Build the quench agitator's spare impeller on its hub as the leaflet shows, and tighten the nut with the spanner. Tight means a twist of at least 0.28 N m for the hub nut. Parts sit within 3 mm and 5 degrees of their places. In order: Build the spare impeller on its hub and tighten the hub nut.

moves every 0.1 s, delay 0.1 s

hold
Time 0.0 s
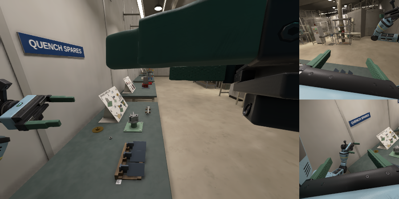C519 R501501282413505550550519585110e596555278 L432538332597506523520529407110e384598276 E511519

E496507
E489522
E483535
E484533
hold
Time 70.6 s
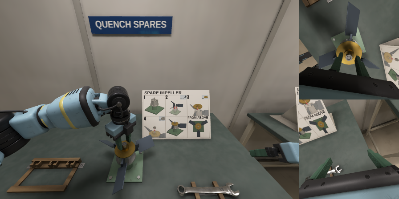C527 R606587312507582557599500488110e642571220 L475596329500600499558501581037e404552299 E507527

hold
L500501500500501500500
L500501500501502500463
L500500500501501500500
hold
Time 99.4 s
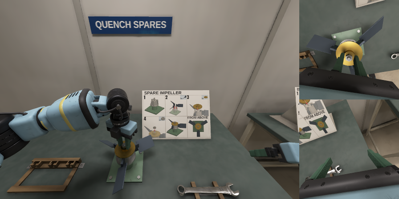C527 R606587312507582557599500488110e642571220 L474598329500600500594500466029e403553299 E507527

L500500500500444500500e500498500
L500500500500445500500
L500500500500445500500
L500500500500456499500
L500500500500478500500
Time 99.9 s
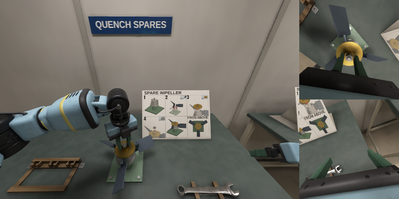C527 R606587312507582557599500488110e642571220 L474598329500600500578500562029e403553299 E507527

L500500500500493500500
L500500500
hold
hold
hold
L500500500500500500488
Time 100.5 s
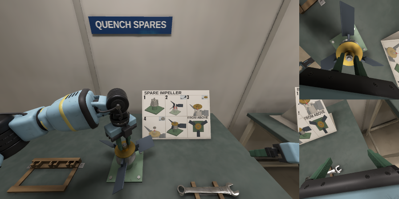C527 R606587312507582557599500488110e642571220 L474598329500600500570500571029e403553299 E507527

hold
hold
hold
L500500500500512500500
L500500500500533500500
L500500500500547500500
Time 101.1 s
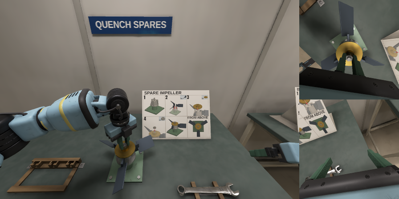C527 R606587312507582557599500488110e642571220 L474598329500600500575500566019e403553299 E507527

L500500500500551500500e500497500
L500500500500552500500
L500500500500552500500
L500500500500552501500
L500500500500552501500
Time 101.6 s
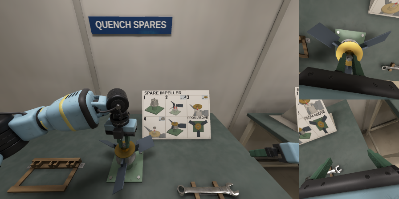C527 R606587312507582557599500488110e642571220 L474599329500600500598500480019e403553299 E507527

L500500500500552500500
L500500500500552500500
L500500500500552500500
L500500500500552500500e500497500
L500500500500552500500
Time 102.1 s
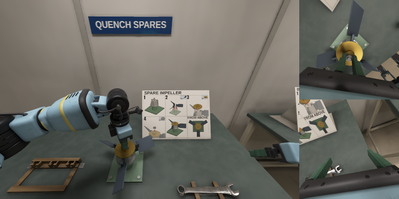C527 R606587312507582557599500488110e642571220 L474599329500600500538500407019e403554299 E507527

L500500500500552500500
L500500500500551500500
L500500500500552501500
L500500500500552501500
L500500500499552500500
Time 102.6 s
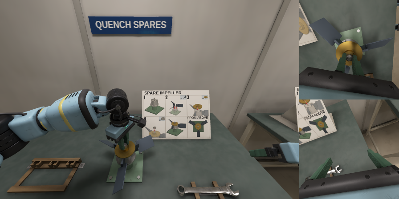C527 R606588312507582557599500488110e642571220 L474599329500600501445500416019e403553299 E507527

L500500500499552500500e500497500
L500500500500552500500
L500500500500552500500
L500500500500552501500
L500500500500540501500
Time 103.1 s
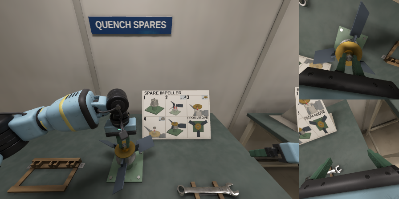C527 R606588312507582557599500488110e642571220 L474599329500600500400500499019e403553299 E507527

L500500500500485500500
L500500500500470499500
hold
hold
hold
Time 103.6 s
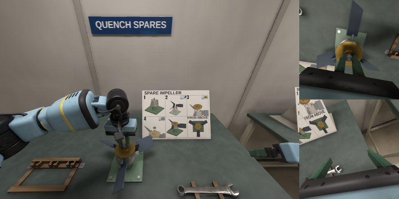C527 R606588312507582557599500488110e642571220 L474599329501600500400501505019e403554299 E507527

L500500500500500500511
hold
hold
hold
L500496500
L500487500
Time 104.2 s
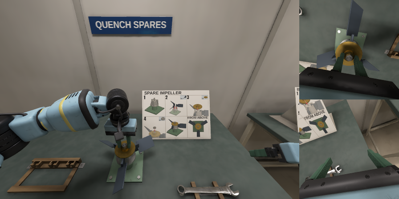C527 R606588312507582557599500488110e642571220 L474599329501600500400501505030e403554299 E507527

L506481496500497499500
L519484486501489497500
L532492477501482494500
L540499474501478492500
L543505474501476491514e517503506
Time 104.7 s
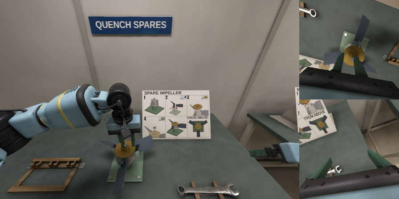C527 R606588312507582557599500488110e642571220 L482592323505600502401505490030e406551300 E507527

L545508476500475491500
L546508477498475490500
L547509479497475489500
L547510481496475488500
L548512483494475487500
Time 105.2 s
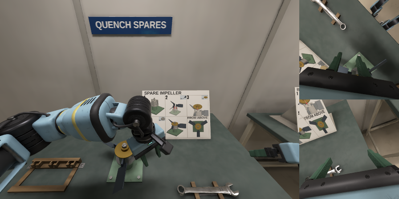C527 R606588312507582557599500488110e642571220 L506596310521598506418521447044e418555304 E507527

L549512486492475487500
L550513489491475487500
L550515491490475487500
L549516493488476487500
L548516496487477488500
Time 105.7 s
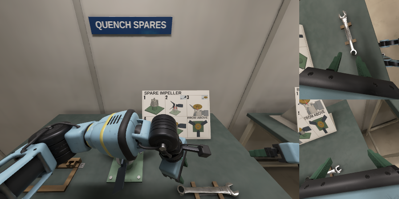C527 R606588312507582557599500488110e642571220 L533603302540592505457524413044e435566305 E507527

L548517499486477488500
L547520502486479488500
L539523504488484491500
L529524504491489494500
L516522503496495496500
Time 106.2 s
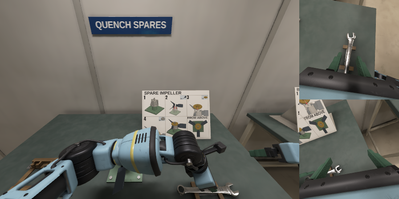C527 R606588312507582557599500488110e642571220 L558613301556583501497504400044e451579300 E507527

L506517502
hold
L500502501
hold
hold
L500508498500500501494
